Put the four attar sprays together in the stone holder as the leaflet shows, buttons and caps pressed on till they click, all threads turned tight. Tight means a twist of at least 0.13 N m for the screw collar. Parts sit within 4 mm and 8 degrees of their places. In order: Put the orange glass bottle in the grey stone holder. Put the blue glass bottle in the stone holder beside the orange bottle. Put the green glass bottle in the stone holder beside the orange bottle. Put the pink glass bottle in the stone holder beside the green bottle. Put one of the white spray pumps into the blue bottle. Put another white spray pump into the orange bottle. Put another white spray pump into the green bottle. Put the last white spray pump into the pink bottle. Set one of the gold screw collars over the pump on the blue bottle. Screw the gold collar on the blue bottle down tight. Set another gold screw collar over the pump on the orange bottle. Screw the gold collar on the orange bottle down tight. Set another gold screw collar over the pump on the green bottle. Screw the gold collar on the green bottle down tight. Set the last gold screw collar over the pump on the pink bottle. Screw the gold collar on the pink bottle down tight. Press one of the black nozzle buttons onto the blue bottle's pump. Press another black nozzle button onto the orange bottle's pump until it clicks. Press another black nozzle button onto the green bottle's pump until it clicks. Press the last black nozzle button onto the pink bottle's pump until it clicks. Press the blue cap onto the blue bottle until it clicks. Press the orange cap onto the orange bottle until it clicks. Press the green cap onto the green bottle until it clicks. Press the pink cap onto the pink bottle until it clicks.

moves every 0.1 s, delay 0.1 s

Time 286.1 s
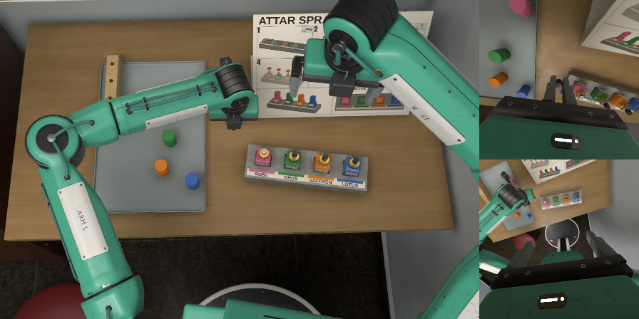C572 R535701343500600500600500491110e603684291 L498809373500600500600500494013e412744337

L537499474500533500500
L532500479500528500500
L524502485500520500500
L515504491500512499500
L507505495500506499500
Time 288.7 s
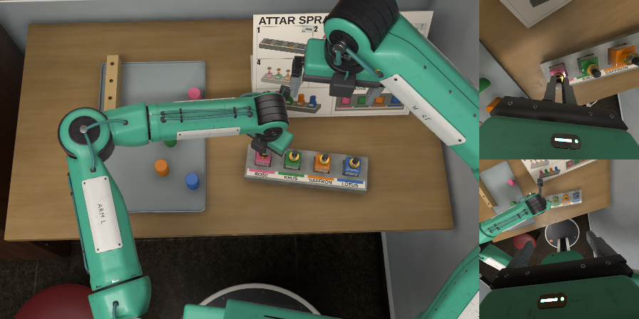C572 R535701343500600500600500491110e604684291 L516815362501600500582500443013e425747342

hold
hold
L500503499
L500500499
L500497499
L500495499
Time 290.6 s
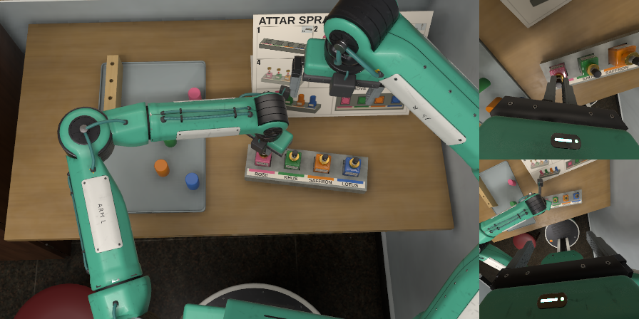C572 R535701343500600500600500491110e604684291 L516815362501600500582500443013e425747342

L500499499
hold
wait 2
L500497499
L500493499
L498485499
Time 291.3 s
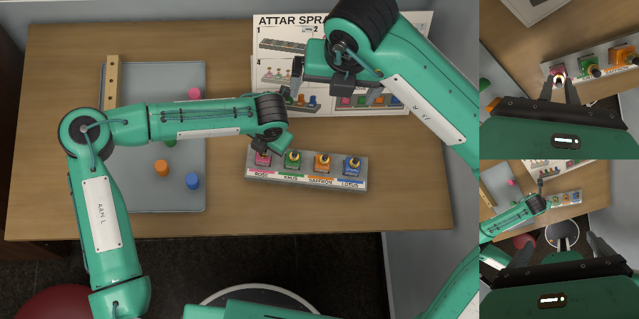C572 R535701343500600500600500491110e604684291 L516815362500600500582500443024e425747342

L495479497500500500526
L487481494
L476489491e478493491
L463495487e466496486
L452498483e456501481
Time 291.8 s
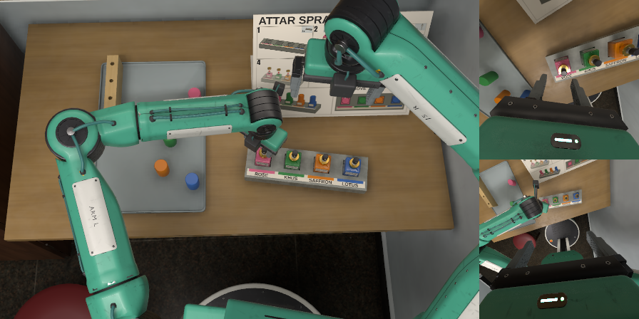C572 R535701343499600500600501491110e604684291 L510807360501600500582500443050e419743340

L444499479e449503475
L442500478e447505470
L445503479e451507468
L451509482499500501500e456509469
L463517486
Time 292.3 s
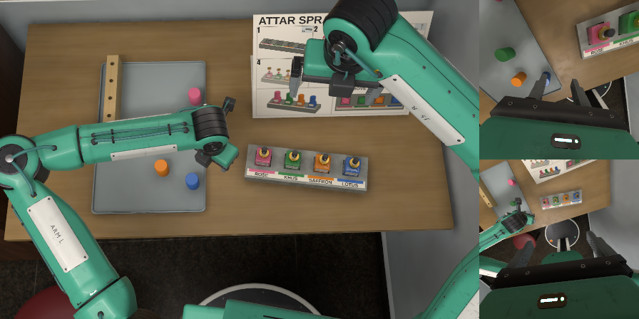C572 R535701343500600500600500491110e603684291 L482808350501600501582500443050e393745326

L475525490
L487527494
L495524497
L500515499
L501508499
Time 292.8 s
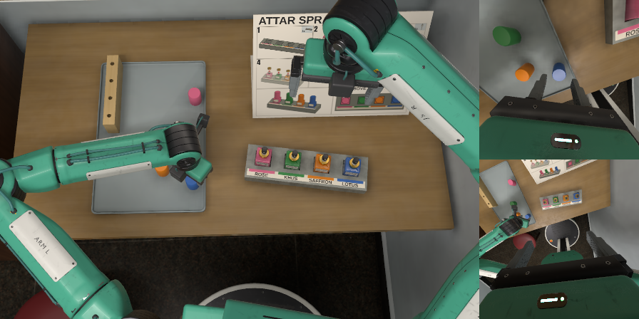C572 R535701344500600500600500491110e603684291 L470820346500600500582500443050e382751318

hold
L500500499
hold
hold
L501499499
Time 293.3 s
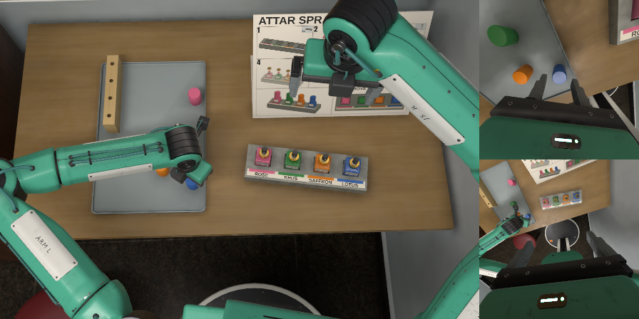C572 R535701343500600500600500491110e603684291 L470822346500600500582500443050e382753318

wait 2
L501505499
L501511498
L501516498
L501518499
L501516499
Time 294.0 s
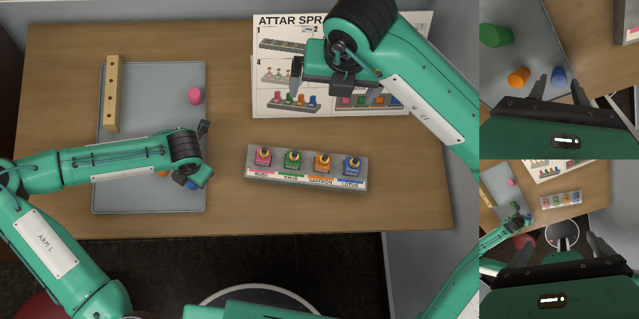C572 R535701343500600500600500491110e603684291 L470827346500600500582500443050e383755319

L501512499e503503503
L501506499
hold
hold
L500499499500500500472
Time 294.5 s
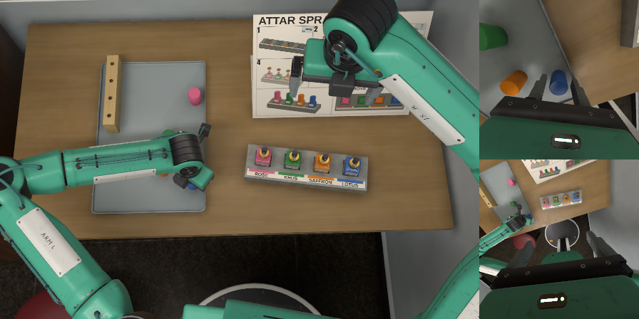C572 R535701343500600500600500491110e603684291 L470832346500600500582500443050e384756320

hold
hold
L501499499
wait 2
L502496499
L503491499
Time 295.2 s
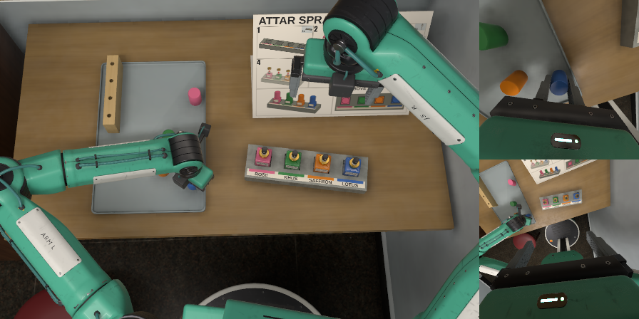C572 R535701343500600500600500491110e604684291 L470832346500600500582500443033e383757320

L510481500500498500500
L519470501500497500500
L532462502500495500500
L545458503500494500500e538477526
L556459504500492500500e549473530
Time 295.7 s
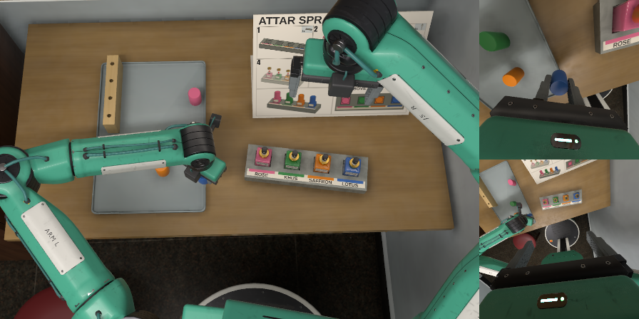C572 R535701343500600500600500491110e604684291 L480818346500600500585499448033e389752324

L563462505500491500500
L566472505500490500500
L567483504500490500500
L567492505501490500500e564491521
L566497505501490499500e565493516
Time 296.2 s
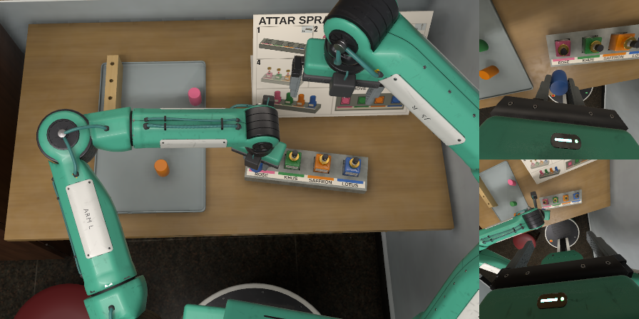C572 R535701343500600500600500491110e603684291 L514804349499600499593500463033e419741339

L566499505501490499500
L566500505501491499500
L566500505501491499500
L564500505501490499500e564504500
L559500505501491500500e560504496
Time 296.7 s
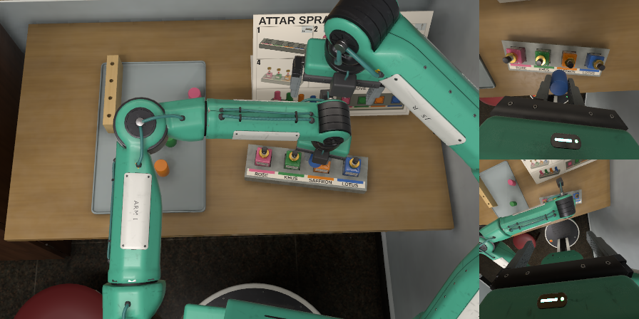C572 R535701343500600500600500491110e603684291 L549803352500600499598500480033e453740345

L552500504501492500500e553504493
L539500503501494499500e540505493
L526500503501496499500e527504494
L513502502
L505505501
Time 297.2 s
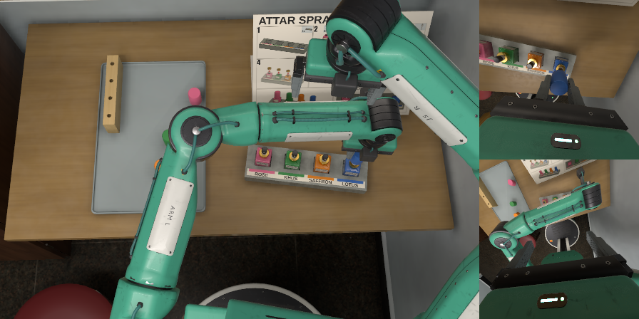C572 R536701343499600500600501491110e603684291 L571804354500600500600500491033e478741341

L500506500
L499504500
L499501499
L499500499
hold
hold
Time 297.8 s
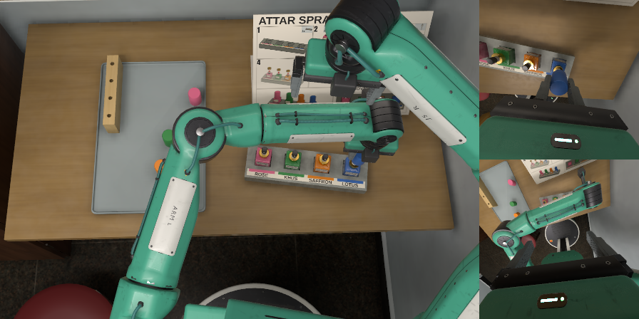C572 R536701343499600500600501491110e603684291 L572806354500600500600500491033e480743341

hold
hold
L498499499
hold
L498499499
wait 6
L499505500
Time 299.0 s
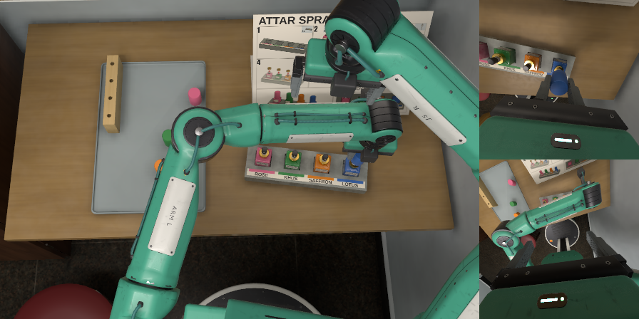C572 R536701343499600500600501491110e603684291 L571806354500600500600500491033e479743341

L498510500499500499500
L498514499
L499514499
L499510499
L499505499
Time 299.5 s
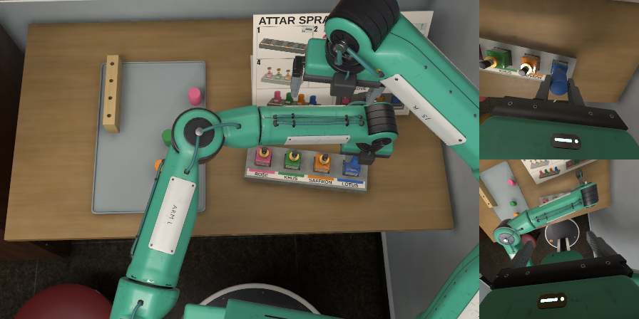C572 R536701343499600500600501491110e603684291 L571812354501600499600499491033e479746342

L499503499
L499504499
hold
hold
hold
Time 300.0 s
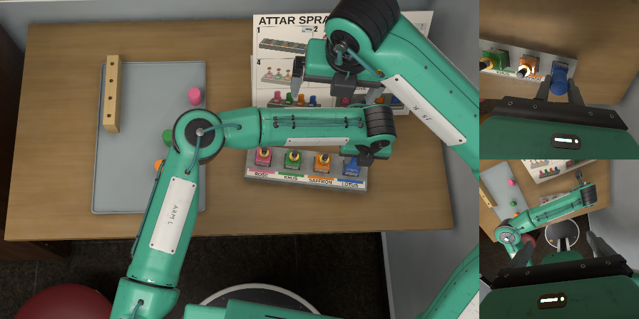C572 R536701343499600500600501491110e603684291 L571814354501600499600499491033e479748343

L499503499
L499508499
L499509499
L500506500
L500505499
L500507499
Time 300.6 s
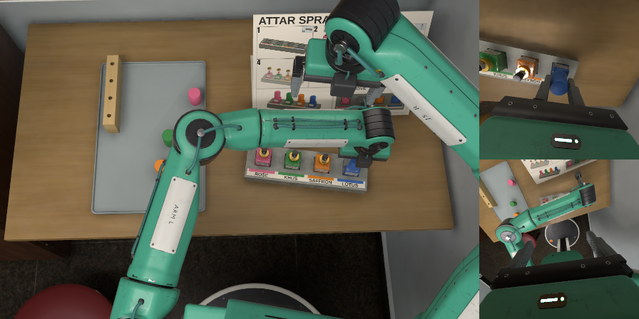C572 R536701343499600500600501491110e603684291 L571817354501600499600499491033e479750343

hold
hold
L499503499e501499500
L499500499
L499497499
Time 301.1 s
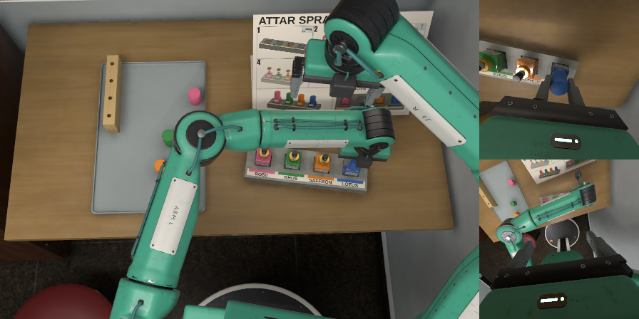C572 R535701343499600500600501491110e603684291 L571818354501600499600499491033e480749343

L499494499
hold
hold
hold
hold
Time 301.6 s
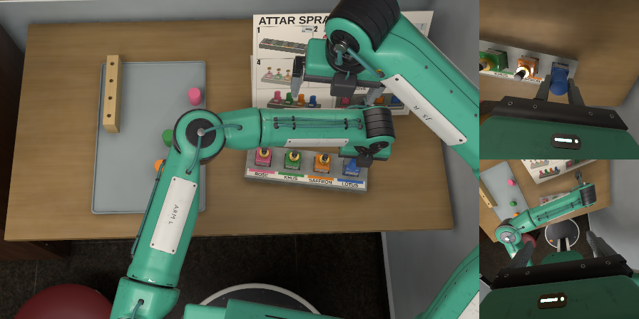C572 R536701343499600500600501491110e604684291 L571817354501600499600499491033e479748343

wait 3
L500500499
L500502499
hold
L499500499500500500511
hold
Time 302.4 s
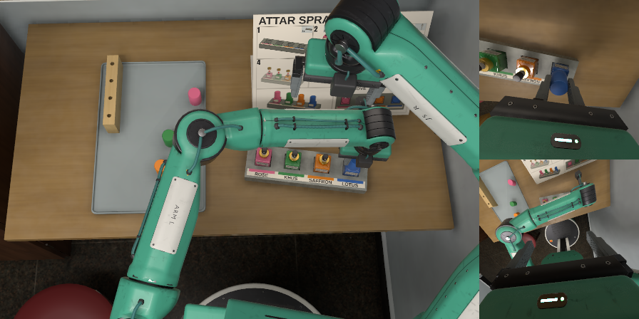C572 R536701343499600500600501491110e604684291 L571817354500600499600500492034e480749343

hold
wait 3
L499496499
L499492499
L499482499
L498474499
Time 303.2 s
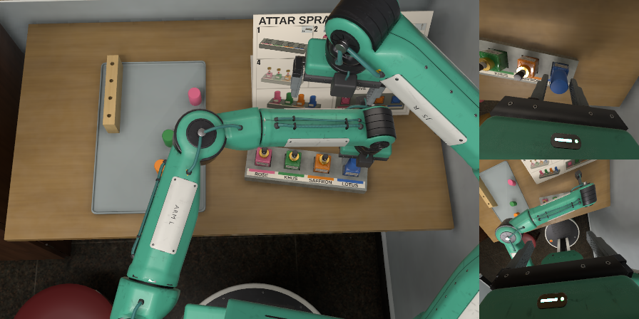C572 R536701343499600500600501491110e604684291 L571816354500600499600500492044e479748343

L493473499
L485479499500500500506
L472487500e473490504
L460495499e462493506
L448498500e449495506
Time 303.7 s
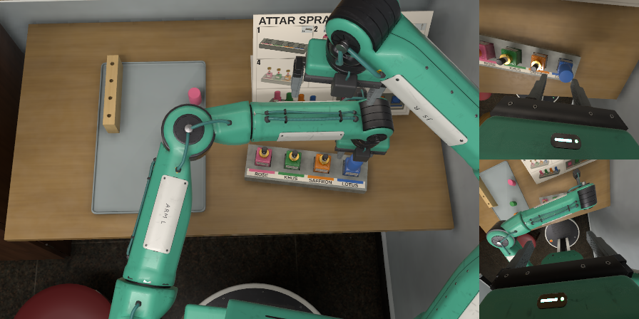C572 R536701343499600500600501491110e604684291 L565805354500600499600500491050e473742343

L439499499e440496504
L434499499e437498501
L433499499e436500497
L433500500e435499492
L432500500
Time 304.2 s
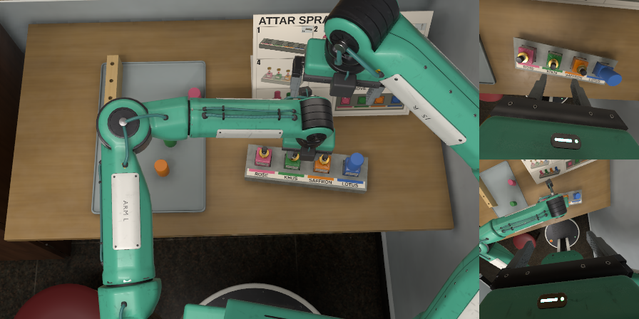C572 R535701343499600500600501491110e604684291 L534805354501600499600499491050e442740344

L433499499
L433499499
L433500500e440504475
L433500500e442504471
L433500499e443507467
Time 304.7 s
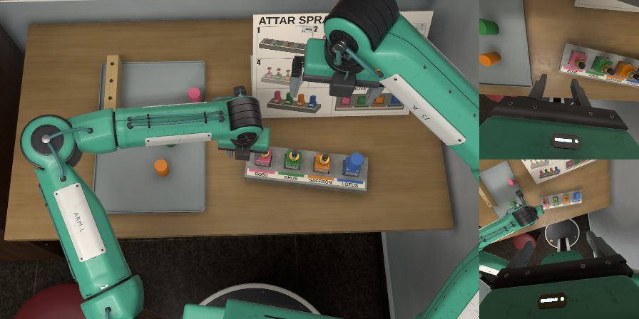C572 R535701343499600500600501491110e603684291 L499805355501600500600499491050e408741334

L433500499e447509464
L435506499e450513462
L438512500e457516463
L446521499e465517467
L457527499e475516474
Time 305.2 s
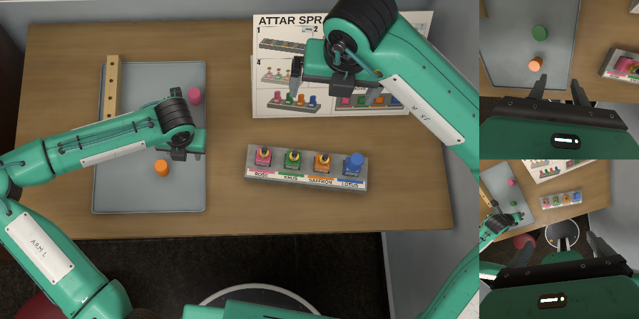C572 R535701343500600500600500491110e603684291 L464808355501600499600499491050e380746315

L472528499
L484524499
L493516499
L498508499
L500502500
